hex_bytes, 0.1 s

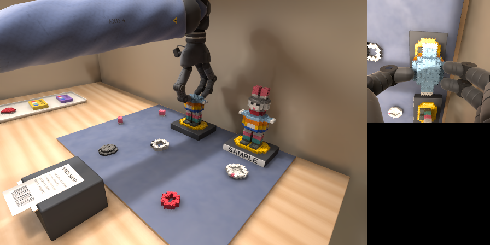R 41 231 670, 2 100 2, 67 -3 74, 44, tips 0 -35 158, 15 31 159, -15 31 159. Base. Camera 356, 1 43 90, 100 -2 0

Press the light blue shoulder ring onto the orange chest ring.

7FF7FF7F2800800800CEA800800800800800800800800800800800800
